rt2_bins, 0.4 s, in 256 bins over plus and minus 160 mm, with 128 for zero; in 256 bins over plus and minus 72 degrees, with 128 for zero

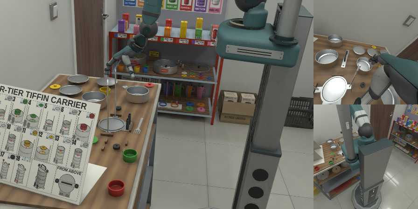R 534 56 1097, -1 33 -94, 91 -40 -15, 96, tips 15 -29 113, 21 122 114, 4 122 115. Base. Camera 98 1281 1620, 19 -87 -45, -97 -24 6

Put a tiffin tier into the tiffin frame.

0 116 62 90 118 120 124 0 128 128 128 128 128 128 128 128 128 128 128 128
